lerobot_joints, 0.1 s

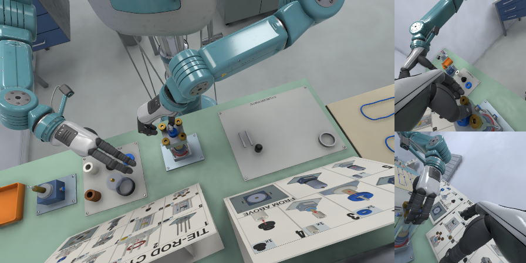R joints 42 18 -46 68 91 -46 -49, 523 -1 203, 4 47 -88, 44 78 44, 96, tips 15 -12 123, 21 106 124, 4 106 125. L joints 46 35 -66 98 65 -54 -20, 418 72 163, 0 0 -100, -32 95 0, 30, tips 16 -24 124, 19 -70 125, 4 -68 125. Torso joints 509. Base. Camera 658 256 669, -42 -15 -90, -14 99 -10
{"right_j1.pos": 42.5, "right_j2.pos": 17.5, "right_j3.pos": -46.2, "right_j4.pos": 68.2, "right_j5.pos": 90.7, "right_j6.pos": -45.7, "right_j7.pos": -49.4, "right_grip.pos": 100, "right_thumb_x.pos": 15.1, "right_thumb_y.pos": -12.0, "right_thumb_z.pos": 123.1, "right_index_x.pos": 21.2, "right_index_y.pos": 105.7, "right_index_z.pos": 124.2, "right_middle_x.pos": 4.1, "right_middle_y.pos": 106.2, "right_middle_z.pos": 125.3, "left_j1.pos": 45.5, "left_j2.pos": 34.8, "left_j3.pos": -65.7, "left_j4.pos": 97.8, "left_j5.pos": 65.4, "left_j6.pos": -54.4, "left_j7.pos": -19.9, "left_grip.pos": 31, "left_thumb_x.pos": 15.8, "left_thumb_y.pos": -24.1, "left_thumb_z.pos": 124.3, "left_index_x.pos": 19.5, "left_index_y.pos": -69.8, "left_index_z.pos": 125.5, "left_middle_x.pos": 4.2, "left_middle_y.pos": -68.3, "left_middle_z.pos": 124.6, "t1.pos": 508.9, "forward.pos": 0.0, "left.pos": 0.0, "turn_left.pos": 0.0}

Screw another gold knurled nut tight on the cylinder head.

{"right_j1.pos": 42.5, "right_j2.pos": 17.6, "right_j3.pos": -46.2, "right_j4.pos": 68.3, "right_j5.pos": 90.7, "right_j6.pos": -45.7, "right_j7.pos": -49.4, "right_grip.pos": 100, "right_thumb_x.pos": 15.0, "right_thumb_y.pos": -11.9, "right_thumb_z.pos": 123.1, "right_index_x.pos": 21.2, "right_index_y.pos": 105.6, "right_index_z.pos": 124.3, "right_middle_x.pos": 4.0, "right_middle_y.pos": 106.1, "right_middle_z.pos": 125.3, "left_j1.pos": 45.1, "left_j2.pos": 34.9, "left_j3.pos": -65.5, "left_j4.pos": 98.5, "left_j5.pos": 63.7, "left_j6.pos": -54.3, "left_j7.pos": -17.5, "left_grip.pos": 29, "left_thumb_x.pos": 14.8, "left_thumb_y.pos": -26.1, "left_thumb_z.pos": 124.3, "left_index_x.pos": 20.5, "left_index_y.pos": -68.2, "left_index_z.pos": 125.6, "left_middle_x.pos": 4.2, "left_middle_y.pos": -68.9, "left_middle_z.pos": 125.5, "t1.pos": 508.9, "forward.pos": 0.0, "left.pos": 0.1, "turn_left.pos": 0.0}
